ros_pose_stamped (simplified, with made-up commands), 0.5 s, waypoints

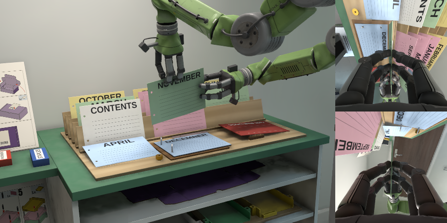R 456 158 991, 0 99 -15, -98 -3 -18, 0, tips 18 -5 147, 18 9 147, -18 7 147, -18 -7 147. L 441 277 1039, 22 -14 -97, 98 4 22, 0, tips 18 4 145, 18 -6 145, -18 -5 145, -18 5 145. Base. Camera -649 799 1257, 88 -41 -25, -43 -90 -3
right_pose: {position: {x: 0.4559, y: 0.1584, z: 0.9909}, orientation: {x: -0.583, y: 0.482, z: 0.418, w: 0.503}}
right_gripper: {position: 0.0000}
right_thumb: {thumb_x: 0.0184, thumb_y: -0.0054, thumb_z: 0.1469}
right_index: {index_x: 0.0184, index_y: 0.0090, index_z: 0.1468}
right_middle: {middle_x: -0.0184, middle_y: 0.0074, middle_z: 0.1471}
right_ring: {ring_x: -0.0184, ring_y: -0.0070, ring_z: 0.1472}
left_pose: {position: {x: 0.4413, y: 0.2775, z: 1.0389}, orientation: {x: 0.693, y: 0.709, z: 0.029, w: 0.128}}
left_gripper: {position: 0.0000}
left_thumb: {thumb_x: 0.0184, thumb_y: 0.0045, thumb_z: 0.1451}
left_index: {index_x: 0.0184, index_y: -0.0056, index_z: 0.1453}
left_middle: {middle_x: -0.0184, middle_y: -0.0047, middle_z: 0.1451}
left_ring: {ring_x: -0.0184, ring_y: 0.0055, ring_z: 0.1451}
base: {forward: 0.0000, left: 0.0000, turn_left: 0.000}

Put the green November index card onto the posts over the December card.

right_pose: {position: {x: 0.4560, y: 0.1593, z: 0.9901}, orientation: {x: -0.583, y: 0.482, z: 0.418, w: 0.503}}
right_thumb: {thumb_x: 0.0184, thumb_y: 0.0264, thumb_z: 0.1233}
right_index: {index_x: 0.0184, index_y: -0.0340, index_z: 0.1122}
right_middle: {middle_x: -0.0184, middle_y: -0.0369, middle_z: 0.1102}
right_ring: {ring_x: -0.0184, ring_y: 0.0369, ring_z: 0.1107}
left_pose: {position: {x: 0.4427, y: 0.2788, z: 1.0373}, orientation: {x: 0.693, y: 0.708, z: 0.031, w: 0.127}}
left_thumb: {thumb_x: 0.0184, thumb_y: -0.0262, thumb_z: 0.1230}
left_index: {index_x: 0.0184, index_y: 0.0367, index_z: 0.1111}
left_middle: {middle_x: -0.0184, middle_y: 0.0362, middle_z: 0.1108}
left_ring: {ring_x: -0.0184, ring_y: -0.0355, ring_z: 0.1117}
